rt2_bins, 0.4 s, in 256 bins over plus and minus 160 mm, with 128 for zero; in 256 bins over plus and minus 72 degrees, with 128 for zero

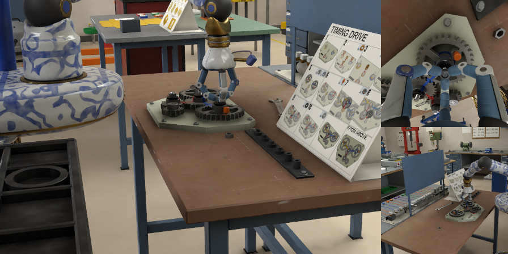R 492 56 62, 0 0 -100, -90 -44 0, 15, tips 0 -15 132, 14 8 132, -13 9 132. Base. Camera 71 -1472 452, 21 94 -28, 97 -22 -3

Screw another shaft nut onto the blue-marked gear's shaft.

0 128 128 129 128 128 157 217 128 125 128 132 130 129 124 131 129 128 128 128
